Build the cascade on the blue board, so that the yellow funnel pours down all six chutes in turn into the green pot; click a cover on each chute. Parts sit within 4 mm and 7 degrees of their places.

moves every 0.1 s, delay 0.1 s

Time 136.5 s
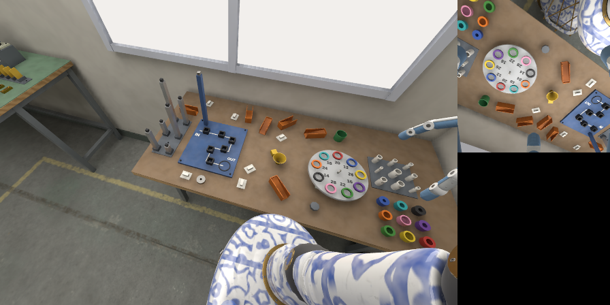C556 R604578297500600500403500523142t500418647i571541647m429541647e544529245

hold
R500497500
R500490500e500491500
R500482500e500482500
R500476500e500478500
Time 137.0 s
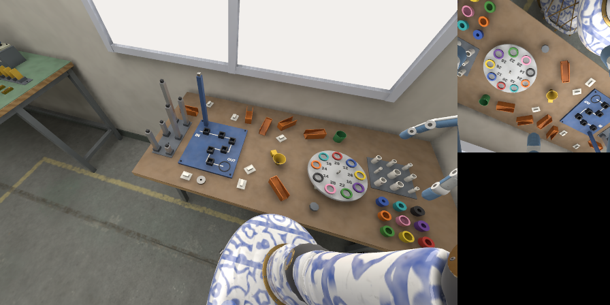C556 R604577297500600500403500523142t500418647i571541647m429541647e544529245

R500476500e500479501
R500478500e500479500
R500481500e500479500
R500487500e500481499
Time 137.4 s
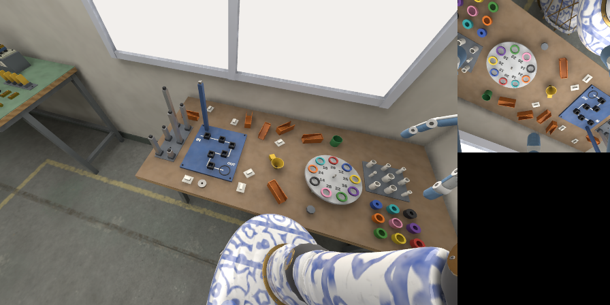C556 R604576297500600500403500523142t500418647i571541647m429541647e544529245

hold
hold
hold
hold
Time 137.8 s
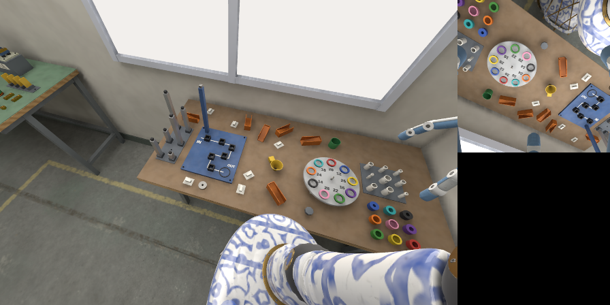C556 R604578297500600500403500523142t500418647i571541647m429541647e544529245

hold
B502500500
B508501498
B517503496
B527505494
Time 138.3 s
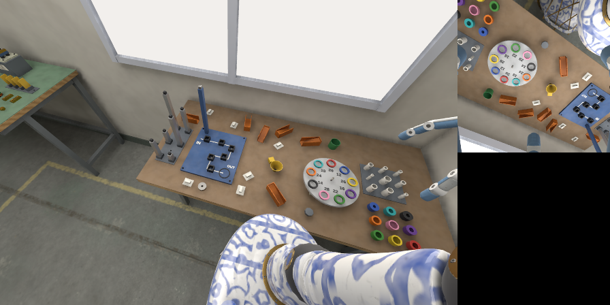C555 R604578297500600500403500523142t500418647i571541647m429541647e544529245

B535506492
B539507491
B540507490
B540507491
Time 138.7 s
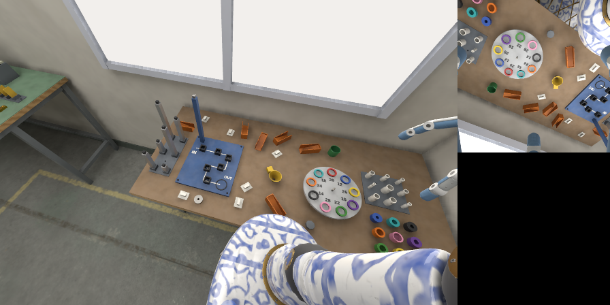C556 R604578297500600500403500523142t500418647i571541647m429541647e544529245

B537506492
B530505493
B522503494
B512502497
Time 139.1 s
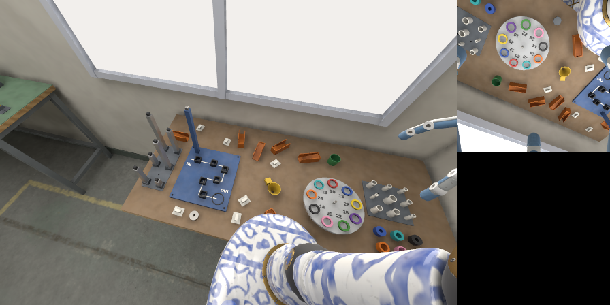C556 R604578297500600500403500523142t500418647i571541647m429541647e544529244

hold
hold
hold
hold
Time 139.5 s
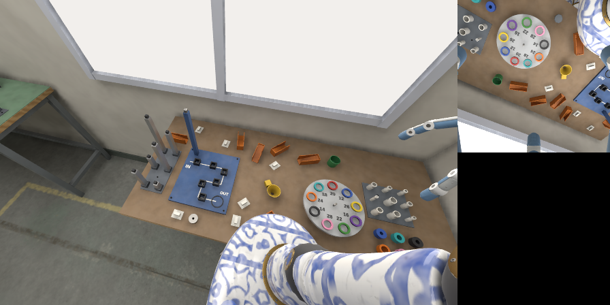C555 R604578297500600500403500523142t500418647i571541647m429541647e544529245

hold
hold
R489505499t500503500i498499500m502499500
R476510499t500508500i493496500m507496500
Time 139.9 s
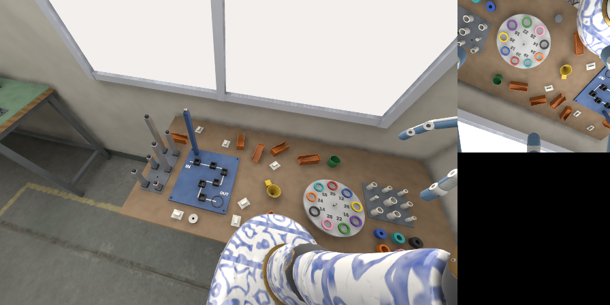C556 R604578297500600500403500523142t500418647i571541647m429541647e544529245

R464514497t500512500i490494500m510494500
R457517497t500510500i491495500m509495500
R452519498t500508500i491495500m509495500
R450519499t500506500i491495500m509495500
